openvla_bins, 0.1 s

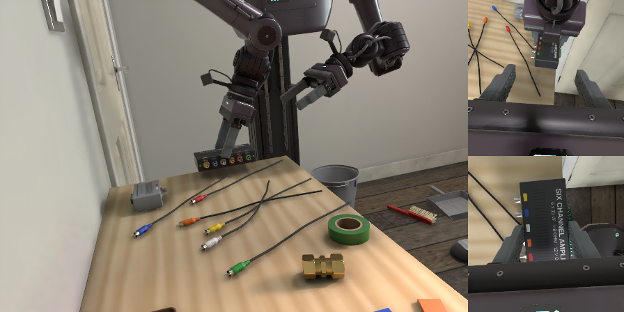R -26 -18 873, -31 93 20, -24 -29 93, 59. L 142 -133 878, -81 59 -5, -28 -30 91, 80. Camera 317, -11 -94 -32

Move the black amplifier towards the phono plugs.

128 133 129 128 128 128 115 128 128 128 127 128 128 185
